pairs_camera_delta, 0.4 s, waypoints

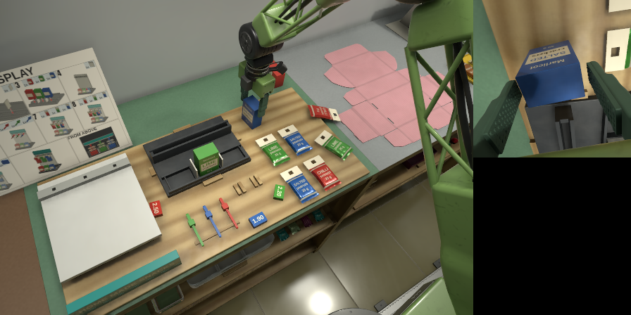R 50 -163 987, -5 57 82, 59 68 -44, 76. Base. Camera 806, 5 -57 -82

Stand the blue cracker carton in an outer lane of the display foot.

position x=+0 y=+5 z=+9 | base forward=+0 left=+0 turn_left=+0.0
